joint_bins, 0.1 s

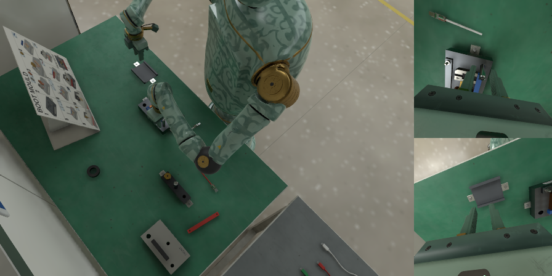R joints 43 58 -54 121 102 -116 77, 369 -276 113, -1 -1 -100, -28 96 0, 28. L joints 54 20 -77 107 94 -121 54, 360 47 67, -1 1 -100, 92 39 -1, 32. Torso joints 372. Base. Camera 495 605 1162, -23 -36 -90, -93 35 10

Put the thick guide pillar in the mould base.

128 128 128 128 128 128 128 64 128 130 128 130 128 128 128 74 128 128 128 128
